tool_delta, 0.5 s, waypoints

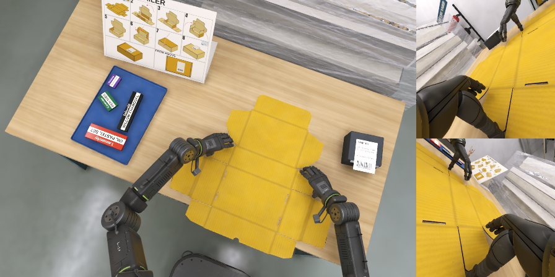R 376 1345 220, -9 97 21, -39 -23 89, 81, tips 11 -11 103, 18 89 104, 3 90 105, -11 90 102, -24 88 86. L 55 1345 346, 21 97 9, -90 23 -38, 81, tips 11 8 104, 18 -89 104, 3 -90 105, -11 -90 102, -24 -88 86. Base. Camera 2165, 1 96 28, 100 -1 0

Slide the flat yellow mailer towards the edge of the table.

R502500501498500500500t507498499i500500500r500500500l500500500 L501502501501500499500t506503500 B453500501
